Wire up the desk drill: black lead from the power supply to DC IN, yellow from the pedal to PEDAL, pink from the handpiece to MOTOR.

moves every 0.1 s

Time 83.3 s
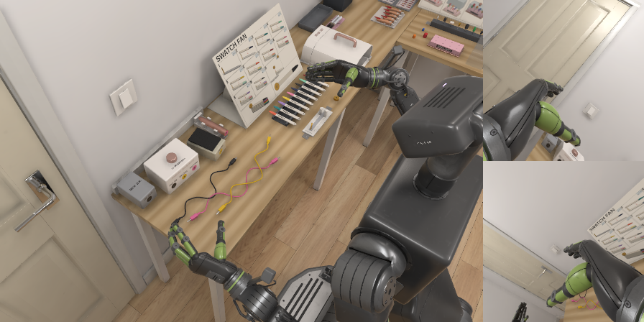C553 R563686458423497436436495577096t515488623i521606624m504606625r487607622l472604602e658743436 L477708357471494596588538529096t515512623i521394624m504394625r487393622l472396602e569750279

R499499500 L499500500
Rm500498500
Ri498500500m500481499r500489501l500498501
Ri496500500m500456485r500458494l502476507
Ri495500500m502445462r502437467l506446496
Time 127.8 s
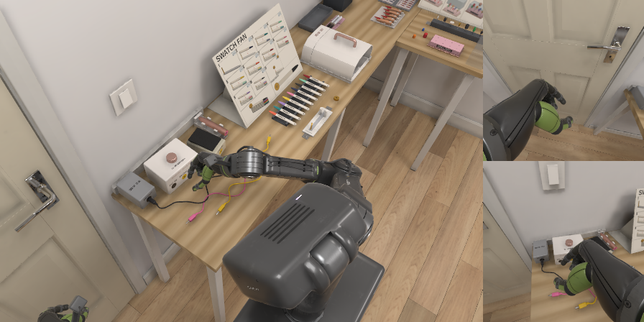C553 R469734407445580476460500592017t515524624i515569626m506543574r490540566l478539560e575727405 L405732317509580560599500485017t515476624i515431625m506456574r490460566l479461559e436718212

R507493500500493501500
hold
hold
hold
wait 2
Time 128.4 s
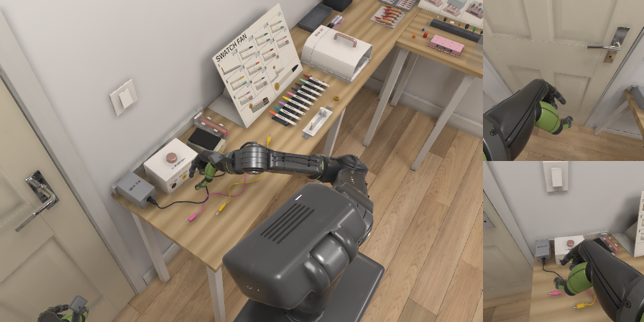C553 R470733407446580474456500590017t515524624i515569626m506543574r490540566l478539560e579724406 L405732317509580559599500486017t515476624i515431625m506456574r490460566l479461559e436718212

B499496502
B498489505
B496481509
B495473512
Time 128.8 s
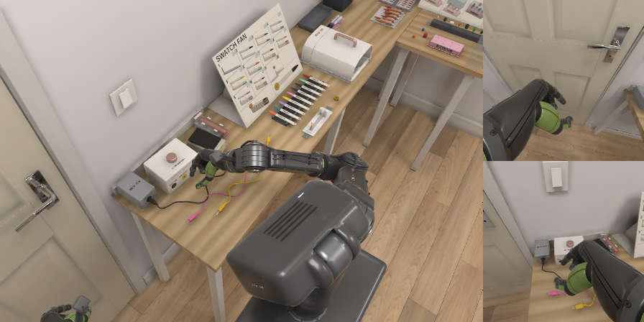C553 R471733408446580473455500589017t515524624i515569626m506543574r490540566l478539560e580724409 L408732318508580560599500487017t515476624i515431625m506456574r490460566l479461559e440718214

B494465515
B493458518
B491453521
B490447524
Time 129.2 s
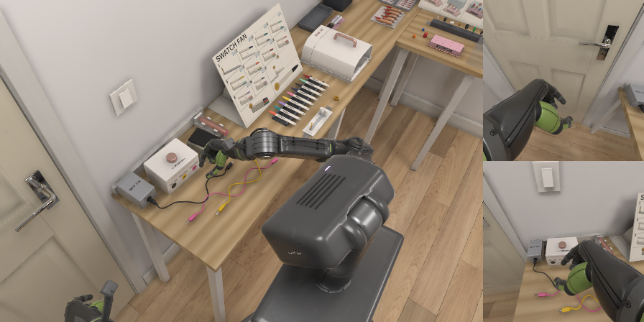C553 R478733418448580470450500587017t515524624i515569626m506543574r490540566l478539560e587724424 L420732324505580560600500492017t515476624i515431625m506456574r490460566l479461559e457718222

B490442526
B490439528
B489436529
B489433530
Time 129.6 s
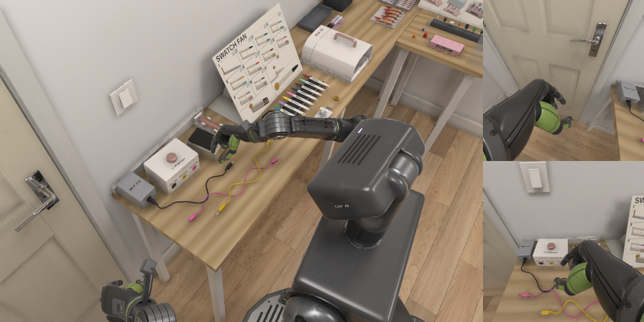C553 R486733430450580467444500583017t515524624i515569626m506543574r490540566l478539560e594724447 L434732332500580560600500499017t515476624i515431625m506456574r490460566l479461559e483718235

B489432530
B488433530
B488433530
B489435529
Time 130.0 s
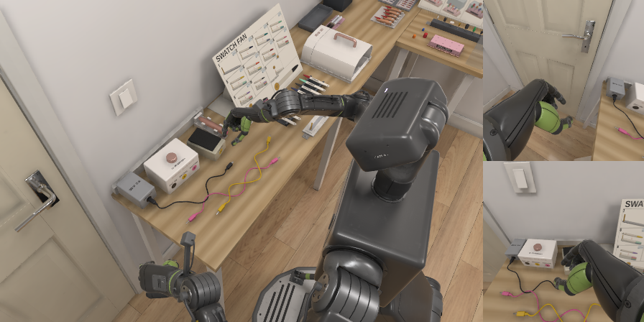C553 R496733449453580461436500577017t515524624i515569626m506543574r490540566l478539560e601724473 L454732346494580560600500510017t515476624i515431625m506456574r490460566l479461559e509718251

B490438528
B490442526
B490447524
B491452522
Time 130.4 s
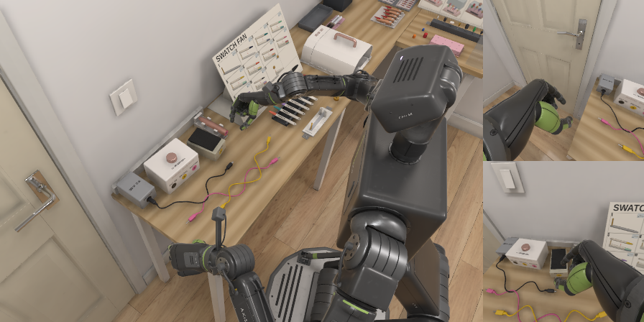C553 R502733464457580458430500572017t515524624i515569626m506543574r490540566l478539560e605724497 L469732359489580559598500517017t515476624i515431625m506456574r490460566l479461559e531718268

B493458519
B494465516
B495472512
B496480509
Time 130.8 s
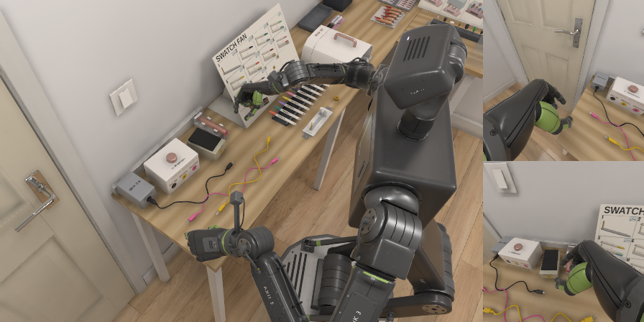C553 R505733474459580456427500568017t515524624i515569626m506543574r490540566l478539560e606724511 L477732367486580558597500522017t515476624i515431625m506456574r490460566l479461559e544718279

B498488506
hold
hold
hold
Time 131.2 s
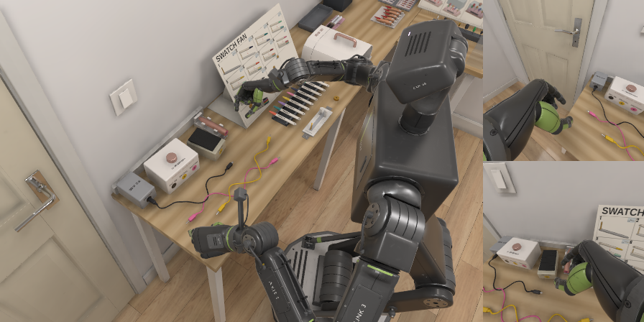C553 R506733475459580455426500567017t515524624i515569626m506543574r490540566l478539560e606724514 L479732368486580558597500523017t515476624i515431625m506456574r490460566l479461559e546718281

hold
hold
L502499502
L502501506500502500500
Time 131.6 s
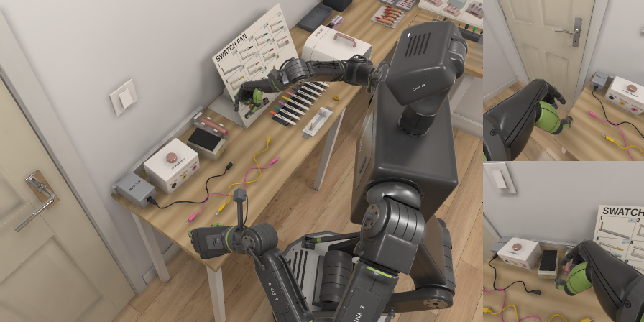C553 R505733475459580455426500567017t515524624i515569626m506543574r490540566l478539560e606724514 L479732368486580558597500523017t515476624i515431625m506456574r490460566l479461559e546718282

L502505512500505500500
L503510523500508500500
L505514534500511500500
L506517543500514500500
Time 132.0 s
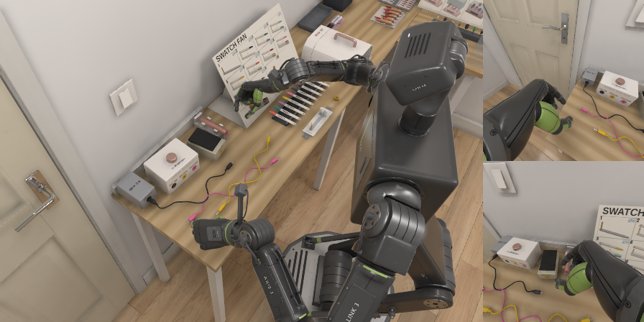C553 R505733475459580455426500567017t515524624i515569626m506543574r490540566l478539560e606724514 L480736378493580560599500512017t515476624i515431625m506456574r490460566l479461559e543724288

L506519547500516500500
L507520548500517501500
L507520548501517501500
L507520548501517500500
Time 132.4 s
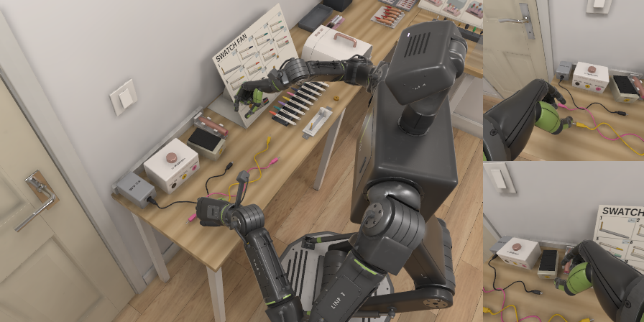C553 R505733475459580455426500567017t515524624i515569626m506543574r490540566l478539560e606724514 L483745399507580560599500487017t515476624i515431625m506456574r490460566l479461559e537732301

L507520548500517500500
L507520548500516500500
L507520548500516500500e484505534
L507520548500517500500e484502535
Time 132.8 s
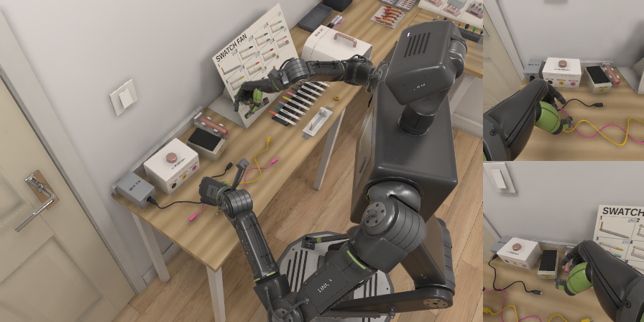C553 R505733475459580455426500567017t515524624i515569626m506543574r490540566l478539560e606724514 L487755420522580556593500463017t515476624i515431625m506456574r490460566l479461559e530736316

L507519545501516500500e486501535
L506515538501513500500
L504512529500509500500
L502507517500505501500
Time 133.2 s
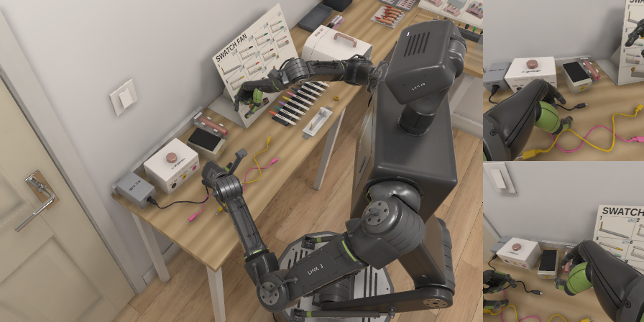C553 R505733475459580455426500567017t515524624i515569626m506543574r490540566l478539560e606724514 L490762437533580550584500445017t515476624i515431625m506456574r490460566l479461559e525736330

L502503508
L501500502501501500500
hold
hold
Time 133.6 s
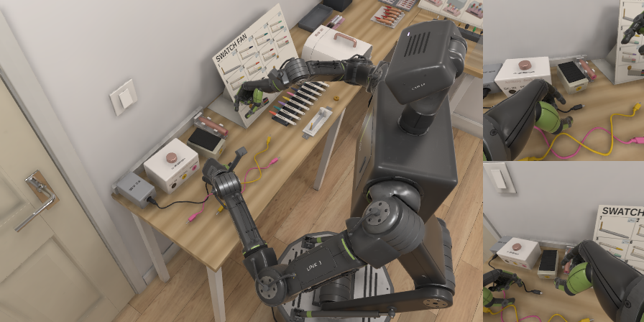C553 R506733475459580455426500567017t515524624i515569626m506543574r490540566l478539560e606724514 L490763439534580550582500443017t515476624i515431625m506456574r490460566l479461559e525736332

hold
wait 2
L501499498
L500499497
L500499498
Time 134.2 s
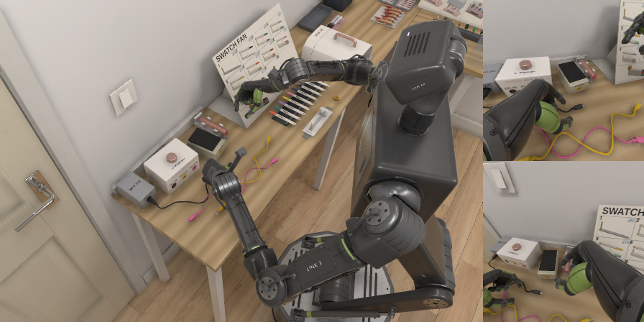C553 R505733475459580455426500567017t515524624i515569626m506543574r490540566l478539560e606724514 L490763439534580550582500443017t515476624i515431625m506456574r490460566l479461559e525736331

hold
hold
L501501503
L501504507
L502509513
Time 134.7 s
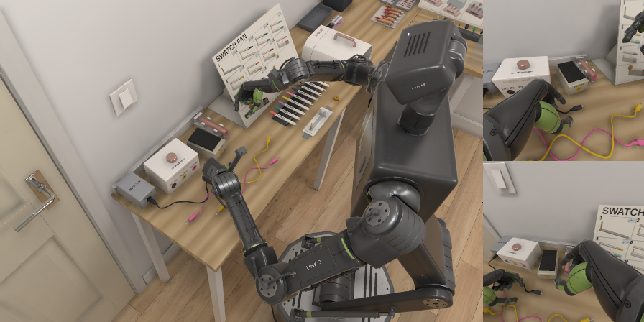C553 R505733475459580455426500567017t515524624i515569626m506543574r490540566l478539560e606724514 L490765441534580550582500443017t515476624i515431625m506456574r490460566l479461559e525736333

L502513518
L503515520
L503515517
L503514511
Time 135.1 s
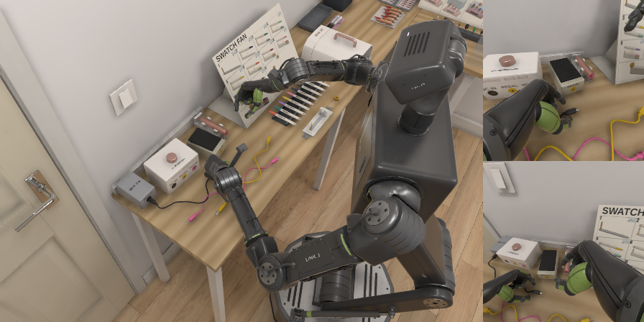C553 R505733475459580455426500567017t515524624i515569626m506543574r490540566l478539560e606724514 L491772449534580550582500443017t515476624i515431625m506456574r490460566l479461559e526738341

L503511505
L502508502
L501505500
L501503499
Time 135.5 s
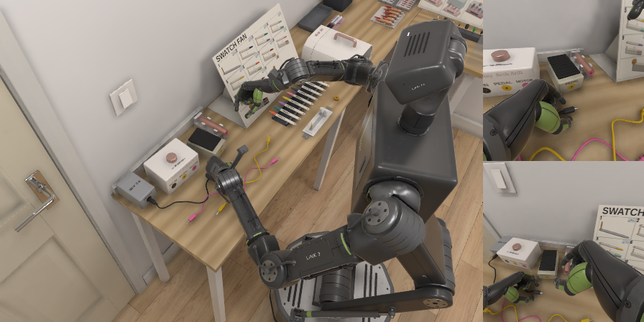C553 R505733475459580455426500567017t515524624i515569626m506543574r490540566l478539560e606724514 L491775450534580550582500443017t515476624i515431625m506456574r490460566l479461559e528739343

hold
L501500499
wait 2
Lt500496500i500505500
hold
Lt500496500i500505500
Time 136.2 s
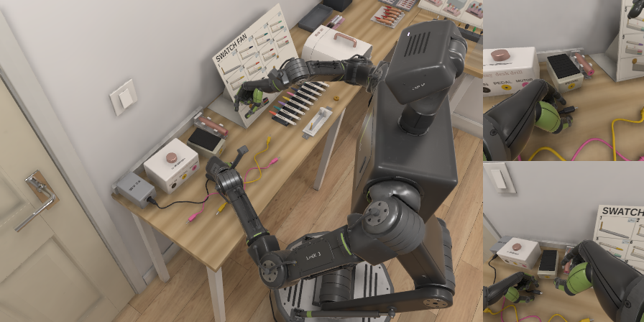C553 R505733475459580455426500567017t515524624i515569626m506543574r490540566l478539560e606724514 L491775450534580550582500443013t515473624i515433626m506456574r490460566l479461559e528739343

Lt499496500i500506500
Lt499496500
Li501506500
Lt500496500i501506500
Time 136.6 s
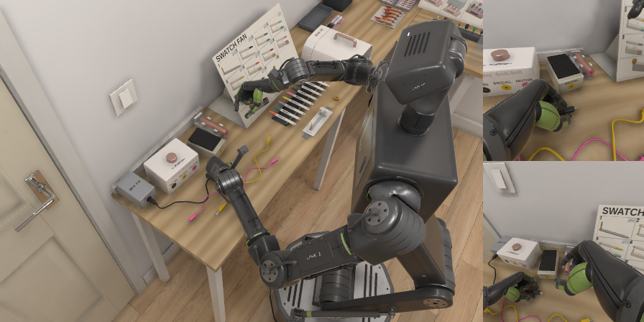C553 R506733475459580455426500567017t515524624i515569626m506543574r490540566l478539560e606724514 L491775451534580550582500443006t515469624i516439626m506456574r490460566l479461559e528739343

Lt500496500i501506500
L500500499t499495500i500506500
Lt499499500i500503500
Lt500493498i501508497m500500499r500500499
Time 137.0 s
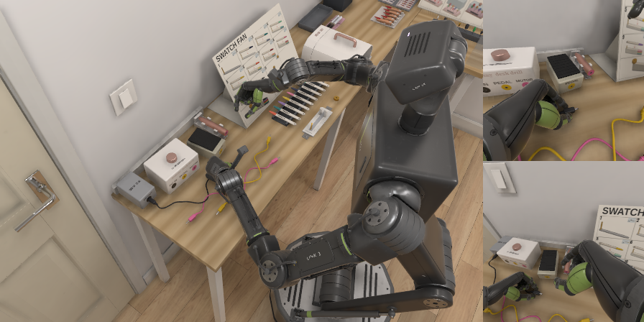C553 R506733475459580455426500567017t515524624i515569626m506543574r490540566l478539560e606724514 L491775450534580550582500443003t516468625i516444627m506456574r490460566l479461559e528739343

Lt500486495i502513494m500500497r500500497l500500497
Lt501481493i503517492
Li503516493m500500497r500500497l501500497
Lt500482494i503517493m500500497r500500497l501499498
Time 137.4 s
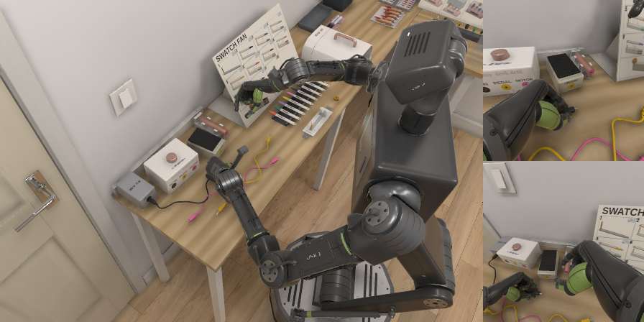C553 R505733475459580455426500567017t515524624i515569626m506543574r490540566l478539560e606724514 L491775450534580550582500443001t516466624i516445625m506456571r490460563l479461557e528739343

Lt500483494m500500497l501499498
Lm500500497r500500497l500500498
Lm500500497l500500498
Lm500500497r500499497l500500498
R497499497 L500498499500499500500
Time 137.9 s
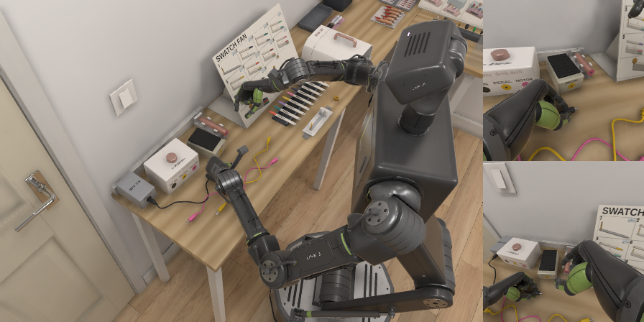C553 R506733475459580455426500567017t515524624i515569626m506543574r490540566l478539560e606724514 L491775450534580550582500443001t516466624i516445625m506456566r490460559l479460553e528739343

R492500495500499500500 L500494498500498500500m500500497r500499498l500499498
R482501490501497500500 L498489496500496500500t500485495i503515494r500499498
R471502485501495499500 L496485493500492500500t500490497i502510497m500499498
R462503481502494499500 L493484490500488500500t500492498i501508498r500499499l500499499
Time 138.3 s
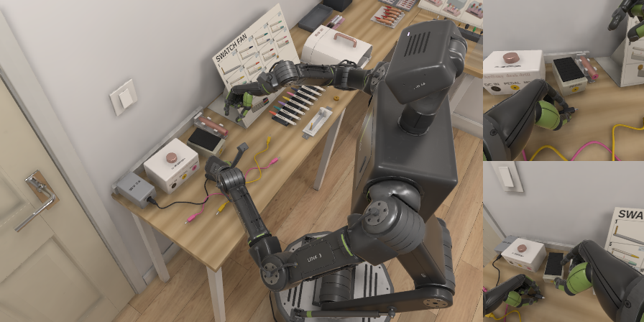C553 R495735471463580454422500563017t515524624i515569626m506543574r490540566l478539560e597727511 L490771449530580552587500451001t515466624i517444626m506455563r490459556l478459551e529740342

R456504478502493499500 L490485487500485501500r499498500l500499500
R453505477502492499500 L489486485501483501500i501509497
R452505476502492499500 L488487484501481500500i502510496
R452505476502493500500 L488489484500481500500t502489497i502511496e509507500
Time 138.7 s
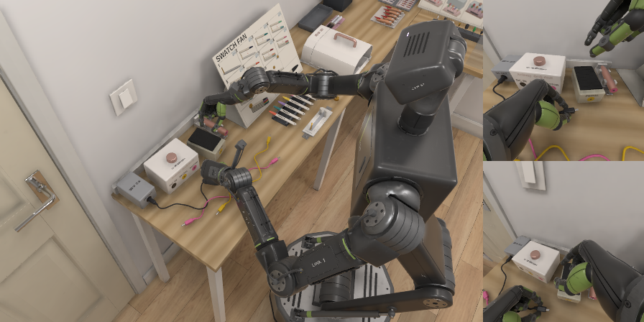C553 R475737461470583452415500553017t515524624i515569626m506543574r490540566l478539560e577730502 L484766443515580559597500475002t515467624i516445626m506455563r489457557l478458551e533744340

R453505477502493500500 L488491484500481500500t502487496i502512495r500500499e508506502
R453506477502492499500 L487494484500481500500t502489496i501510496
R453506477501492499500 L488498484500481500500t501491497i501509497
R454507478501493500500 L488500483500481501500t502489497i502511496
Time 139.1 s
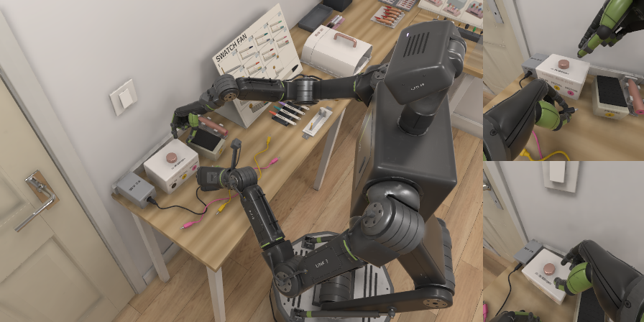C553 R454740452477584451410501543017t515524624i515569626m506543574r490540566l478539560e558726491 L477764436498580560600500503002t515466624i516444626m506455563r490457556l478458551e538747341

R458509479502494500500 L488501484500481501500t502491498i502509497
R463510482502495500500 L487500484500481500500t501492498i501508497e503502507
R468511485501496500500 L488501484500481500500t501490497i501510496e495497503
R474511488501497500500 L487500484499481500500t501492498i501508498e496498505
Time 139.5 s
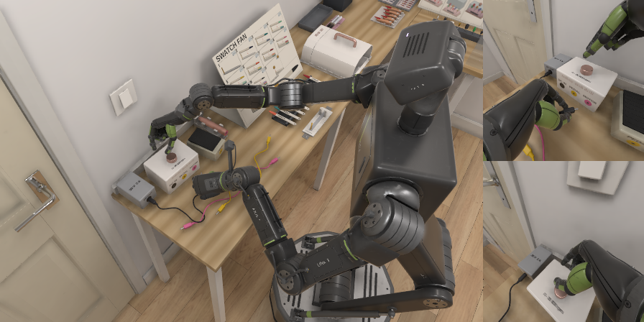C553 R438745444482585451406501535017t515524624i515569626m506543574r490540566l478539560e545719479 L471765429481580557595500532002t515467624i516444625m506455563r490457556l478458551e540748343

R482510491501497501500 L487501485499481500500e501500511
R489507495 L488501486500481500500
R495504498 L488501486500481501500i501509497
R499502499500500500500 L487502489500481500500
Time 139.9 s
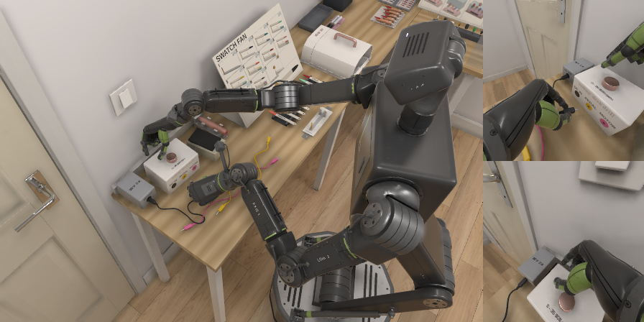C553 R434748442483586451406500533017t515524624i515569626m506543574r490540566l478539560e541716473 L464766423466580550582500557002t515467624i516444626m506455563r490457556l478458551e541748348

L486504492500482500500
L487505495500483500500
L488505498499486500500e492492518
L490503501499490501500e487490512
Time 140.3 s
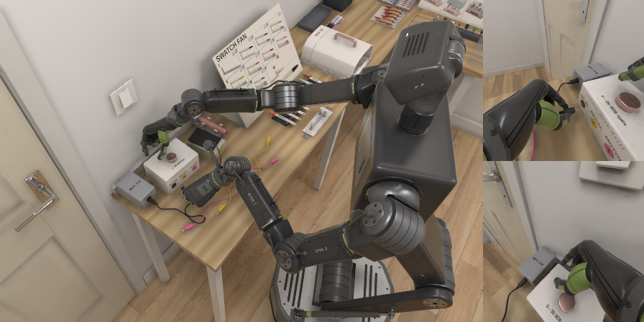C553 R434749442483586451406500533017t515524624i515569626m506543574r490540566l478539560e540715472 L458769421456580540567500574002t515467624i516445626m506455563r490457556l478458551e540746357

L493502502500495501500e488491506
L496500502500498500500e492494503
hold
hold
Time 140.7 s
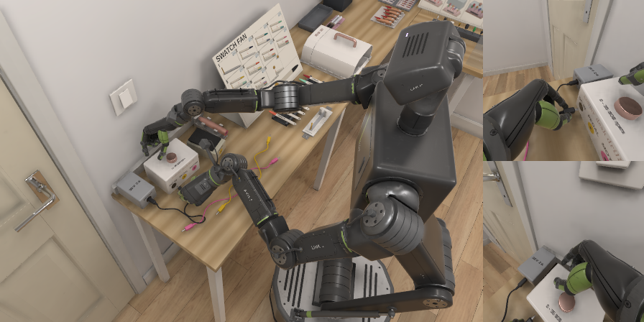C553 R434749442483586451406500533017t515524624i515569626m506543574r490540566l478539560e540716472 L456769422454580539565501576002t515467624i516445626m506455563r490457556l478458551e536744359

L501499500
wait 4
R501498499
R501498498
hold
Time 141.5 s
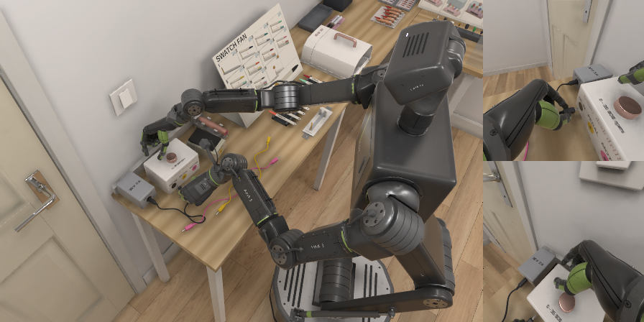C553 R434748442483586451406500533017t515524624i515569626m506543574r490540566l478539560e540715472 L456769422454580539565500576002t515467624i516445626m506455563r490457556l478458551e536744359

hold
hold
R502502498 L500499500500498500500
R502507498 L499500500500496500500e494494504
R501511498 L498500501500496500500e491492503
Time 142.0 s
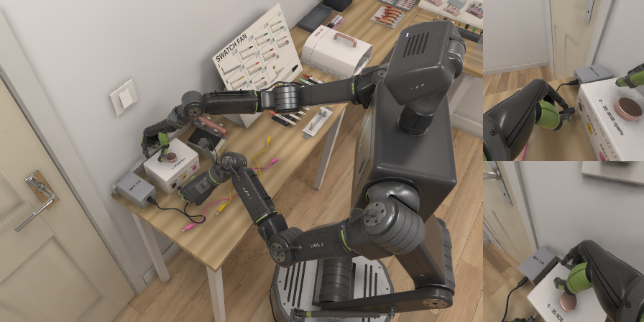C553 R434751442483586451406500533017t515524624i515569626m506543574r490540566l478539560e540716472 L455770422453580537562500578002t515467624i516445626m506455563r490457556l478458551e536743360

R501512499 L497500500500497500500e492493503
R502512499 L497499501e493494503
R502511500 L497498502e492494502
R501508500 L498498502e492494501
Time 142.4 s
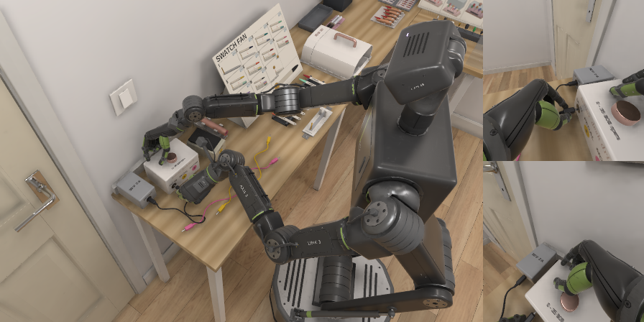C553 R434754442482585451406500533017t516524624i515569626m506543574r490540566l478539560e541717471 L454770423452580536560500580002t515467624i516445626m506455563r490457556l478458551e532740360

R502510499 L497499502e493494501
Ri499501500 Le495495502
Rt499501501 L497499501t502490498
R501510499 L498499501t503489497i502511496
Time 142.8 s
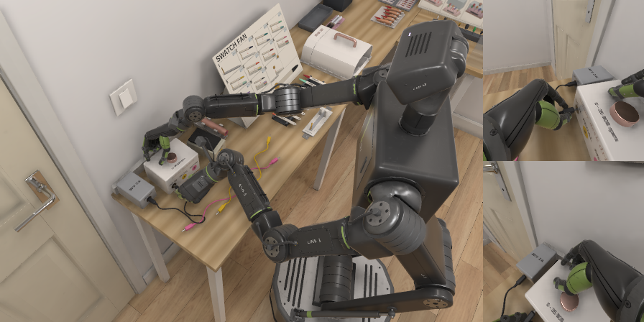C553 R434754442482585451405499533017t516524624i515569625m506543574r490540566l478539560e541717470 L453769423452580536560501580002t515466625i516444626m506455563r490457556l478458551e531739360

Lt503487496i502513495
Rt498501500 Lt503486495i502514494
Lt503484495i503516494
Rt497501500 L498499501t503480492i504520491
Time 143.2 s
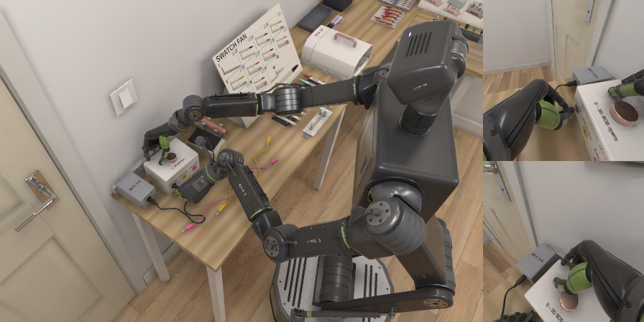C553 R434754442483585450405500533017t516524625i515569625m506543574r490540566l478539560e540717470 L453770423452580536560501580001t515466624i516444626m506455563r490457556l478458551e530739361

Ri499502500 L498500502500499500500t505471487i506529485
L497500504501498500500t505470486i506530484e495495505
L497500505501498500500e493493504
Rt496501500 L496500504500498500500t505471487i506531484e493493504
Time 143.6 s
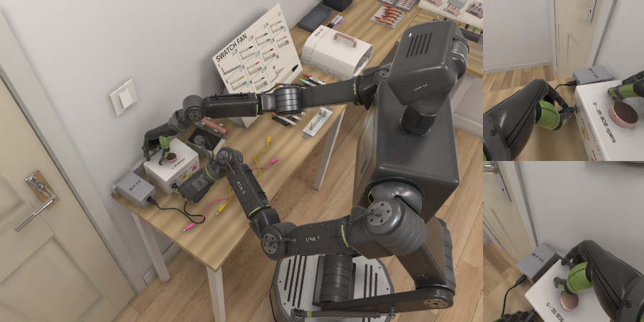C553 R434754442483585450405500533017t516524625i515569625m506544574r490540566l478539560e540717470 L453770424451580534558500582000t515464624i516444626m506455563r490457556l478458551e529737362

Rt496501499 L496499504e494494503
L497500504e495495501
hold
hold
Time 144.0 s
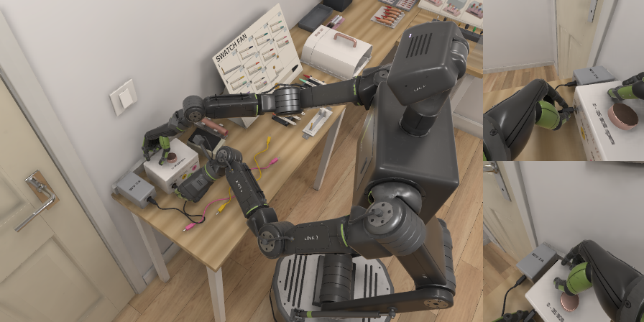C553 R434754441482585451406499533018t515524624i515569625m506544574r490540566l478539560e540717470 L452770424451580534557501582000t513464623i516444626m506455563r490457556l478458551e527735362

Rt498501500i500501500
Rt500505499i501495499m500500499r500500499l501500499 Lt508472488i506532483
Rt500509498i501491498m500500497r500500497l501500497
Rt500512497i502488497 L498499506501500501500
Rt500514497i501489497m500500497r500500497 L499499507501499501500e497494506
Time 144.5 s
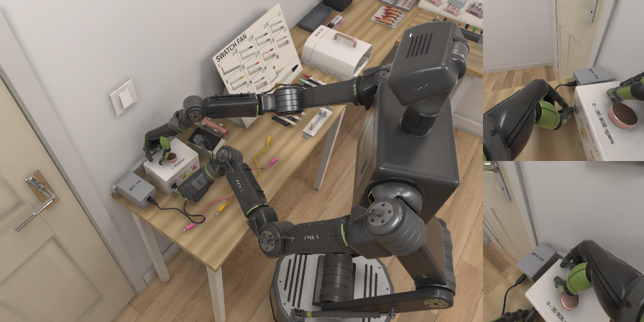C553 R434755441483585451406500533011t517526623i516560623m507544571r490540563l479539557e540717470 L453770424450580533556501583000t514464624i516444626m506455563r490457556l478458551e527735362

Rt498499501i499508502m500500502r500500502l500500502 L498500507501499500500e494492505
Rr500500502l500500502 L495502505e494493503
Rt497495502 L494501503
Ri499507502m500500502r500501501l500500501 L495498504
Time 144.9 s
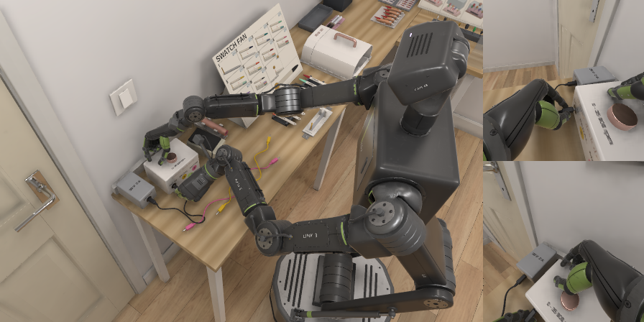C553 R434755441483585451406500533013t517527624i516565625m507544573r490540565l479539559e540717470 L452770424450580533555500583000t514464624i516444626m506455563r490457556l478458551e525733362

Rt496495501i499507501
Rt496495501i499507501 L497500506e496496503
Ri499508501
Rt495495501
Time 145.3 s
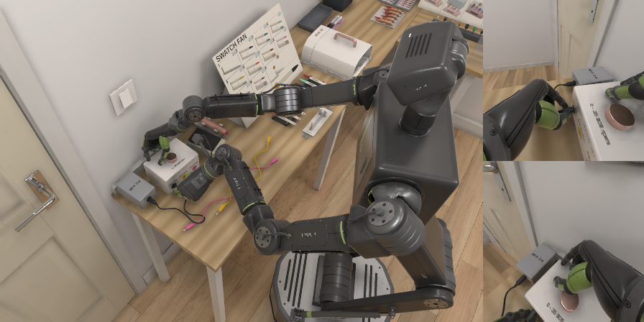C553 R434755441482585451406500533015t517526624i515568625m507543575r490540566l478539559e540717470 L452770425450580533555500583000t514464624i516444626m506455563r490457556l478458551e524733362

R499500500500500500500i499506501 L499500500500500500500t508472487i506531483
Rt495495501
hold
Rt496498500i500497500
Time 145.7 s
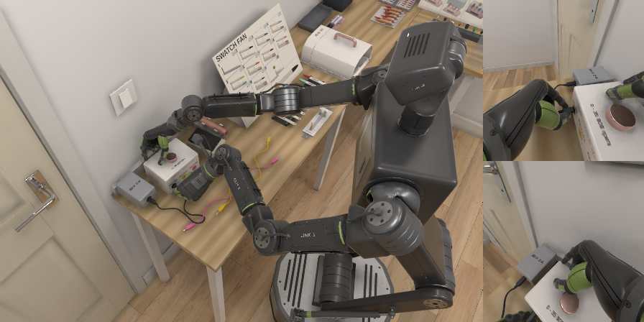C553 R433754442482585450406500533021t515523625i515574626m507543575r490540566l478539559e540717470 L452770425450580533555500583000t515464624i516444626m506455563r490457556l478458551e524733362

hold
Ri500496499
Rt497498499
Rt497499499 L499500502
L498500503
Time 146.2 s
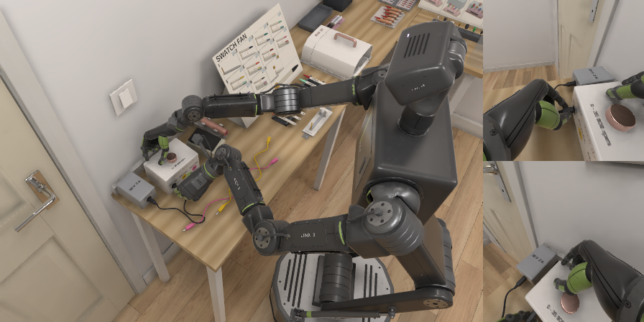C553 R433754441482585450406500533018t514523624i515569625m507543575r490540566l478539559e540717470 L452770425450580533555500583000t515464624i516444626m506455563r490457556l478458551e524733362

L497500504501501501500
hold
Rt498499500 L498501504
Lt509472488
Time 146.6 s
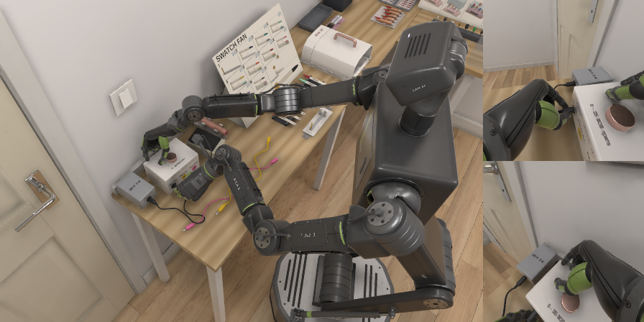C553 R433754441482585451406500533018t514524624i515569625m507543575r490540566l478539559e540717470 L452770425450580533556500583000t515464624i516444626m506455563r490457556l478458551e524733362

hold
Rt499499500
hold
Rt499499501 L497501505
L497500506e496494504
L497500504500502500500e494494499
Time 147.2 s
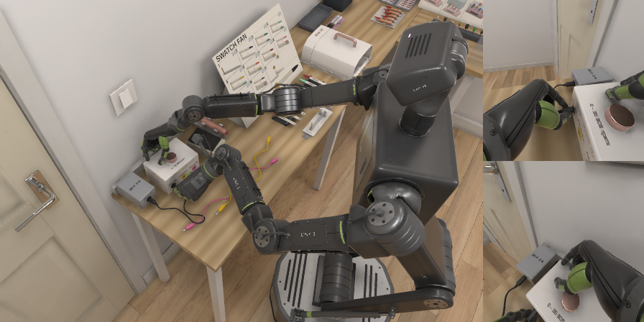C553 R433754441482585451406500533017t514525625i515569625m507543575r490540566l478539559e540717470 L451770425450580533556500583000t515464624i516444626m506455563r490457556l478458551e524732362

L498500502500505500500e494496492
L500500499501506500500e496500487
Rt499499500 L500499497501506500500
Rt499499500 L500499498500504500500
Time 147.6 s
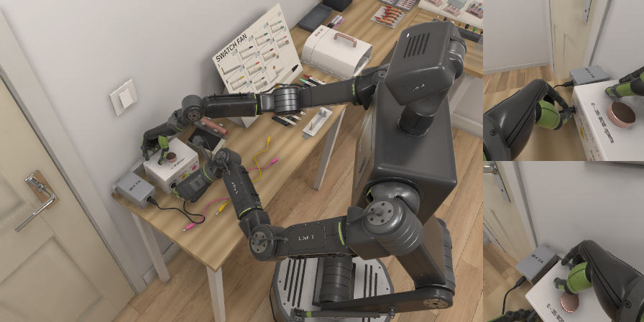C553 R433754442482585450406500533018t515523625i515569625m507543575r490540566l478539559e540717470 L451770424453580537562500578000t516465624i516445625m506455563r490457556l478458551e522732357

L500499499500502500500
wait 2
Lt504484495i503516494
Lt499500500i500501500
Rt499500499 Lt500502500i499498500
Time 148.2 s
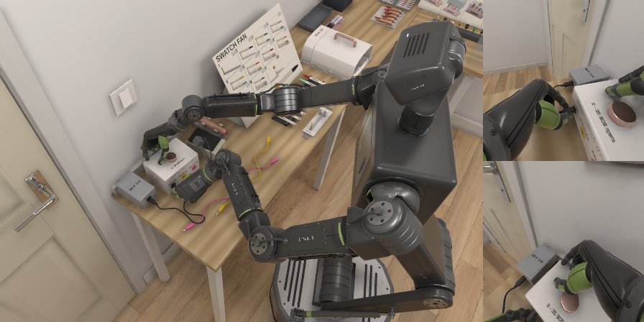C553 R433754442482585450406500533018t515524625i515569625m507543575r490540566l478539559e540717470 L451770424453580538563500578002t516467625i517444626m506455563r490457556l478458551e522732356

Lt500504500i499496500
Lt500509499i498489499m500500502r500501502l500501501
Lt500509499i499489499m500499504r500501504l501502505
Rt499501500 Lt499504500i499493500m500500505l500501503
